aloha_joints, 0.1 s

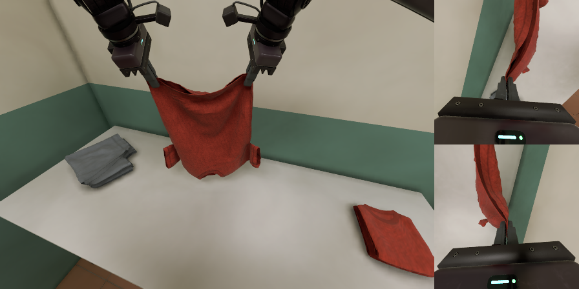R joints 134 17 -99 66 -84 23 46, 607 -57 511, 45 19 -87, 88 9 47, 3. L joints 155 30 -128 86 -70 35 57, 579 194 512, 47 -9 -88, -88 -9 -47, 3. Torso joints 737. Base. Head 3 39. Camera 142 4 659, 77 4 -63, 5 -100 0
[2.706, 0.529, -2.234, 1.494, -1.228, 0.618, 0.987, 0.02, 2.335, 0.293, -1.724, 1.158, -1.466, 0.405, 0.798, 0.03, 0.737, 0.000, 0.000, 0.000, 0.052, 0.682]

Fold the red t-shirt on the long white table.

[2.709, 0.532, -2.233, 1.498, -1.229, 0.617, 0.990, 0.00, 2.337, 0.295, -1.722, 1.163, -1.467, 0.405, 0.800, 0.05, 0.737, 0.020, 0.014, 0.120, 0.050, 0.684]
